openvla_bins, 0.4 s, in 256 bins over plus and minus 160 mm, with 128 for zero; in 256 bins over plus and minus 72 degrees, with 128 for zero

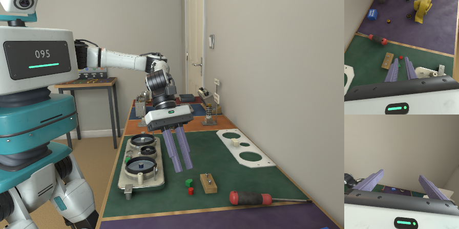R -208 -187 285, 100 2 7, 6 18 -98, 128. L 32 142 644, 29 93 -22, -88 16 -45, 23. Base. Camera 395, -3 -96 -29

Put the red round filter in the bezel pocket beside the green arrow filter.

128 128 128 128 128 128 255 130 129 128 128 128 128 46 128 128 128
